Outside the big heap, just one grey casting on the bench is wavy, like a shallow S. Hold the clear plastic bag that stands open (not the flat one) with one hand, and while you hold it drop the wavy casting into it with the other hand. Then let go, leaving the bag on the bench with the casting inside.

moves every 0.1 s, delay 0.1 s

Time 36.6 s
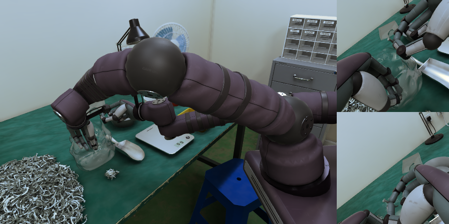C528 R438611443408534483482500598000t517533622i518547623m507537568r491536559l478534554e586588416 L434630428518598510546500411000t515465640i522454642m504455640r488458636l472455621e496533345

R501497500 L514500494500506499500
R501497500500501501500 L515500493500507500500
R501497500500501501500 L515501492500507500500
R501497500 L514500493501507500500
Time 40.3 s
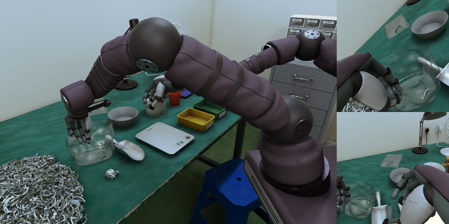C528 R481602450443580480465499594005t516526622i517557623m507535580r491532570l478531562e616545448 L422630441503600502553500415000t515465640i522454642m504455640r488458636l472455621e494529366

R524493501504495485500 L474498537499495504500
R518495501503497489500 L475499537500496504500e487525526
R511496500 L477499537502497504500e486530518
R505497500501499497500 L478500536503498504500e485534513
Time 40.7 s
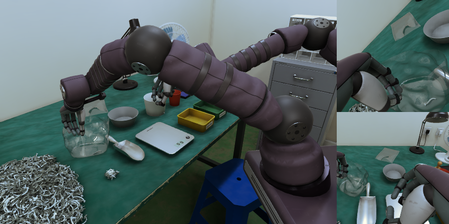C528 R488601451455587481461500592005t516526622i517557623m507535580r491532570l478531562e618539447 L414630453500600501556501417000t515465640i522454642m504455640r488458636l472455621e492533374

R502498499 L480499535505498504500e487531515
L481499535505499505500e489529520
L482499535506499505500
L482499535506499505500
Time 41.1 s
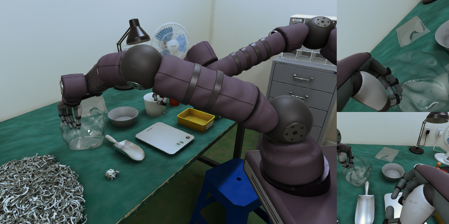C528 R489601451457588481460500592005t516526622i517557623m507535580r491532570l478531562e618538447 L406631465496600506558507419000t515465640i522454642m504455640r488458636l472455621e487543379

L484499532506499504500
L485499529505500504500
L489499523504500503500
L492499516503500503500
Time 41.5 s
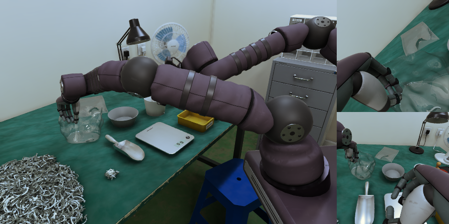C528 R489601451457588481460500592005t516526622i517557623m507535580r491532570l478531562e618538447 L400631478491599512558515420000t515465640i522454642m504455640r488458636l472455621e485554389

L496498508
L499498503
hold
hold
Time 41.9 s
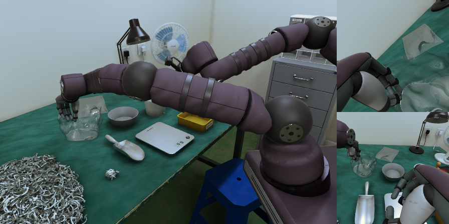C528 R489601451457588481460500592005t516526622i517557623m507535580r491532570l478531562e618538447 L398631480489598514557517420000t515465640i522454642m504455640r488458636l472455621e485556390

hold
hold
hold
R500499500
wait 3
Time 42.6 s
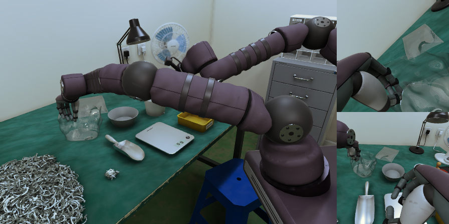C528 R489601451457588481460500592005t516526622i517557623m507535580r491532570l478531562e618539447 L398631480489598514557518420000t515465640i522454642m504455640r488458636l472455621e485556390

R501499499 L503498498500497500500
L505498497499494499500e502492502
L509497495498490498500e505483503
L513498493497486497500e507478504
L514497491497483496500e509475506
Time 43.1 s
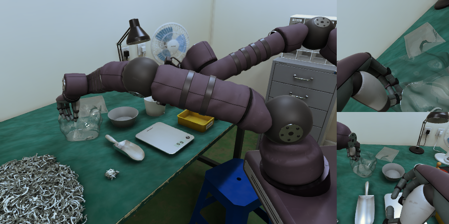C528 R489601451457588481460500592005t516526622i517557623m507535580r491532570l478531562e618539447 L399631479490599512562516423000t514465640i522454642m504455640r488458636l472455621e486553391

L514498490497482496500e508478505
L512497492498485497500e506485503
L509498493498488498500e503492500
hold
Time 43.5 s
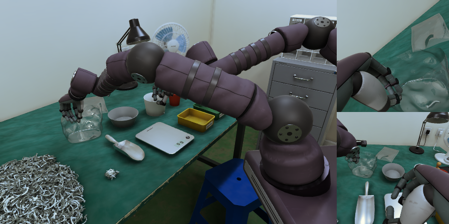C528 R489601451457588481460500592005t516526622i517557623m507535580r491532570l478531562e618539447 L404630476492599507577510437000t514465640i522454642m504455640r488458636l472455621e489543392

hold
hold
hold
Lt502485495
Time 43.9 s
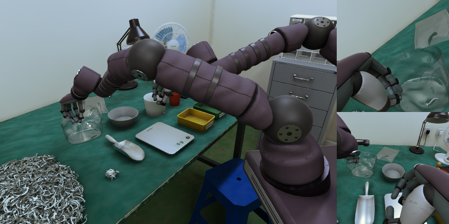C528 R489601451457588481460500592005t516526622i517557623m507535580r491532570l478531562e618539447 L405630475493600505580509441000t514465640i522454642m504455640r488458636l472455621e489543392

Lt502491496i499505496m500498499r499495501l500495501
Lt501507499i500489499m500485501r499483502l499486501
Lt501522500i500477499m500476501r499470502l499475501
Lt501527500i500473499m500480500r500479499l500473499
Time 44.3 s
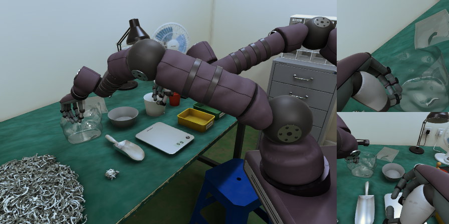C528 R489601451457588481460500592005t516526622i517557623m507535580r491532570l478531562e618539447 L405630475493600505580509441003t515466639i522449641m504446640r487447637l472446622e489543392

Lt500520500i499481499m500484499r502490498
Lm500492500r501493498
hold
hold
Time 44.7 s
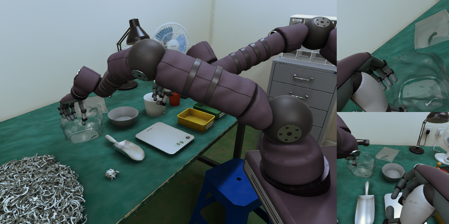C528 R489601451457588481460500592005t516526622i517557623m507535580r491532570l478531562e618539447 L405630475493600505580509441049t515490639i521426640m504427640r488430636l472423621e489543392

hold
hold
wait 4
L502495499
L502491499
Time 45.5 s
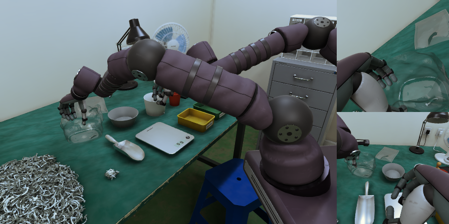C528 R489601451457588481460500592005t516526622i517557623m507535580r491532570l478531562e618539447 L405630475493600505580509441050t515491639i521425640m504426641r488425636l472423621e489543392

L502482500e499500493
L502474500e498500489
L504465498500501499500e498498484
L506458495500502499500e498495480
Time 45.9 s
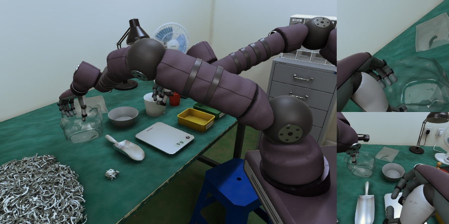C528 R489601451457588481460500592005t516526622i517557623m507535580r491532570l478531562e618539447 L405623476493600505580509440051t515491639i521425640m504426641r488425636l472423621e489542389

L513454491499505499500e502487477
L521453486498509499500
L530454481497513498500
L537455477496516496500
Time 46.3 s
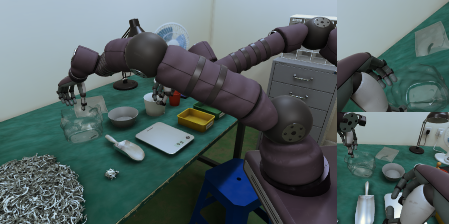C528 R489601451457588481460500592005t516526622i517557623m507535580r491532570l478531562e618539447 L409610473494600505576508435051t515491639i521425640m504426641r488425636l472423621e490538382

L539459476496516496500
L537464477497516496500
L530472482497513497500
R501499499 L522479486498510497500
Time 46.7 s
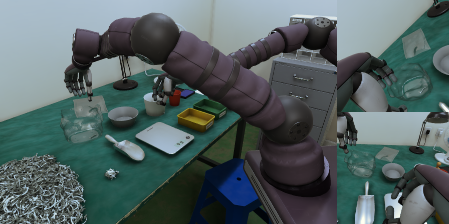C528 R489601451457588481460500592005t516526622i517557623m507535580r491532570l478531562e618539447 L422597465498600501563502422051t515491639i521425640m504426641r488425636l472423621e495527372

L514487492
L507493495
hold
hold
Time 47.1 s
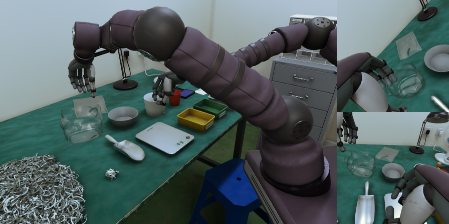C528 R489601451457588481460500592005t516526622i517557623m507535580r491532570l478531562e618539447 L426593463500600500558500418051t515491639i521425640m504426641r488425636l472423621e497524368

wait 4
L501499498
hold
hold
L501498499
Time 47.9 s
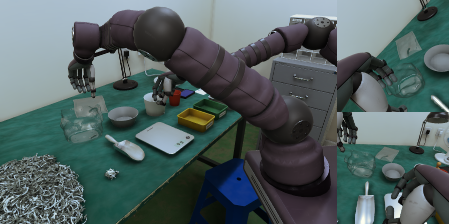C528 R489601451457588481460500592005t516526622i517557623m507535580r491532570l478531562e618539447 L426593462501600500558500418051t515491639i521425640m504426641r488425636l472423621e497524368

hold
hold
hold
hold
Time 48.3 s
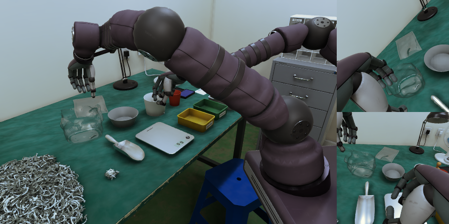C528 R489601451457588481460500592005t516526622i517557623m507535580r491532570l478531562e618539447 L426593462500600500558500418051t515491639i521425640m504426641r488425636l472423621e497524368

hold
hold
hold
hold
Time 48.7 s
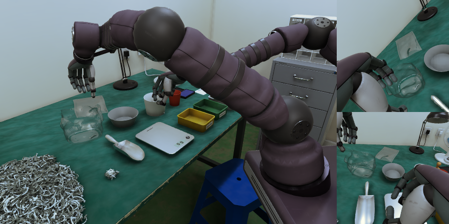C528 R489601451457588481460500592005t516526622i517557623m507535580r491532570l478531562e618539447 L426593462500600500558500418051t515491639i521425640m504426641r488425636l472423621e497524368

done
